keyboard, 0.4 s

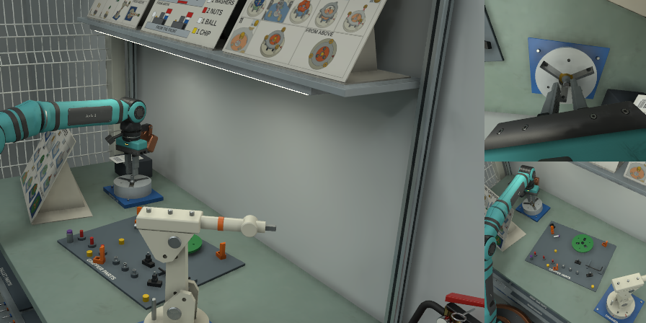R -364 700 1863, 0 100 -1, -82 0 57, 21. Base. Camera 797, 1 33 94, 100 -4 0

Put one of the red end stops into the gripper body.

> a6 r14 s88
